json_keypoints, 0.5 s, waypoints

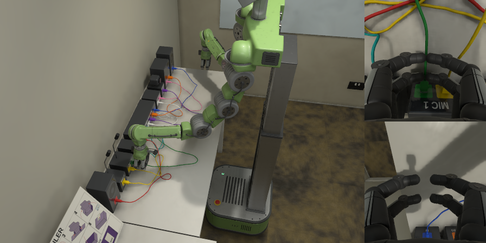R 355 -521 926, 1 0 -100, -1 100 0, 14, tips 19 -15 131, 18 15 131, -18 15 131, -18 -15 131. L 533 373 885, 4 0 -100, -2 100 0, 0, tips 18 8 132, 18 -7 132, -18 -8 131, -18 8 131. Base. Camera 18 1361 2249, 20 -69 -70, -97 -23 -4
{"right": {"points": [354.3, -520.3, 1045.7, 355.0, -537.9, 925.7, 354.8, -503.8, 925.6], "thumb": [18.8, -15.0, 131.0], "index": [18.4, 15.1, 130.5], "middle": [-18.4, 14.9, 130.8], "ring": [-18.4, -14.9, 130.6]}, "left": {"points": [527.7, 373.1, 1004.7, 532.6, 382.9, 884.8, 533.1, 362.9, 884.9], "thumb": [18.2, 7.9, 131.5], "index": [18.4, -6.6, 131.9], "middle": [-18.4, -8.5, 130.8], "ring": [-18.4, 8.1, 130.8]}, "base": [0.0, 0.0, 0.000]}

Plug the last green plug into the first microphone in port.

{"right": {"points": [353.8, -520.5, 1045.7, 354.6, -538.3, 925.8, 354.3, -503.6, 925.7], "thumb": [18.8, -14.9, 130.3], "index": [18.4, 15.1, 130.2], "middle": [-18.4, 15.2, 130.3], "ring": [-18.4, -15.4, 130.4]}, "left": {"points": [545.0, 372.9, 1007.0, 550.2, 383.1, 887.1, 550.6, 362.7, 887.2], "thumb": [18.3, 3.2, 128.3], "index": [18.4, 1.3, 127.7], "middle": [-18.4, -3.0, 127.9], "ring": [-18.4, 2.6, 127.8]}, "base": [-0.2, 0.0, 0.001]}
